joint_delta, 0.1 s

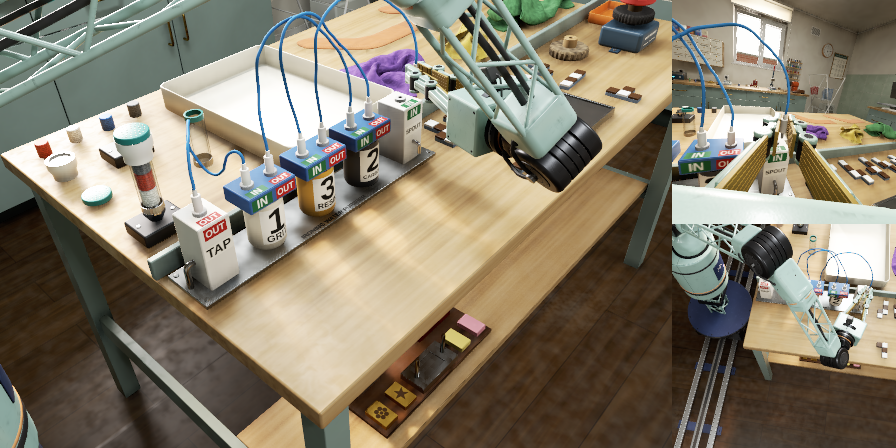R joints 34 64 78 76 97 37, 912 -203 189, 33 94 -5, 94 -33 0, 12. Torso joints 102. Camera 98 -810 641, 55 57 -61, 69 -72 -5

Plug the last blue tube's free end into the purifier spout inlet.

R487499517500490485489
